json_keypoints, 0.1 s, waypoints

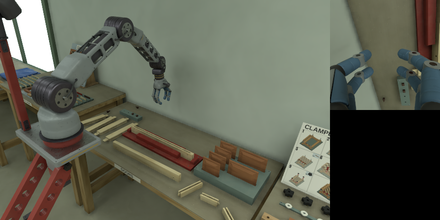R 856 35 208, 9 -9 -99, -98 17 -11, 46, tips 18 -31 146, 18 31 147, -18 31 147, -18 -31 146. Base. Camera -254 -888 872, 69 56 -45, 63 -77 1
{"arm": {"points": [844.8, 46.0, 327.2, 888.2, 29.5, 211.7, 823.5, 40.8, 204.7], "thumb": [18.4, -31.3, 146.4], "index": [18.4, 30.8, 146.7], "middle": [-18.4, 30.5, 146.9], "ring": [-18.4, -31.1, 146.4]}, "base": [0.0, 0.0, 0.000]}

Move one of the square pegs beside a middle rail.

{"arm": {"points": [845.6, 46.9, 326.4, 889.0, 30.4, 210.9, 824.2, 41.8, 203.9], "thumb": [18.4, -31.6, 146.6], "index": [18.4, 31.1, 146.8], "middle": [-18.4, 30.1, 146.5], "ring": [-18.4, -31.4, 146.7]}, "base": [0.0, 91.9, 0.000]}
